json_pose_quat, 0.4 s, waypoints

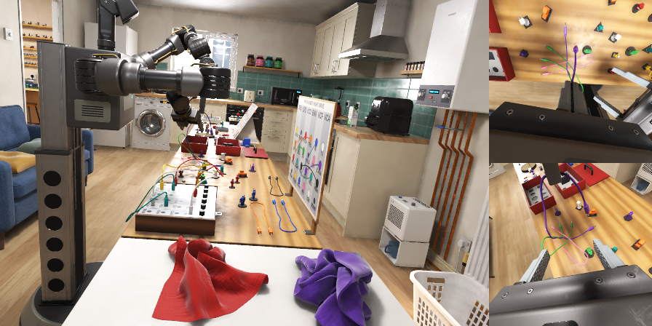R 391 85 998, 31 71 -64, 92 -40 0, 84. L 433 182 1068, -4 1 -100, -27 -96 1, 2. Base. Camera 364 -1400 1215, 18 96 -23, 98 -16 10
{"right": {"position": [0.391, 0.085, 0.998], "rotation": [0.233, -0.756, -0.497, -0.356], "gripper": 0.084}, "left": {"position": [0.433, 0.182, 1.068], "rotation": [0.000, 0.990, -0.138, -0.022], "gripper": 0.002}, "base": [0.000, 0.000, 0.000]}

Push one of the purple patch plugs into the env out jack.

{"right": {"position": [0.382, 0.152, 0.986], "rotation": [0.211, -0.783, -0.455, -0.368]}, "left": {"position": [0.432, 0.181, 1.068], "gripper": 0.000}}
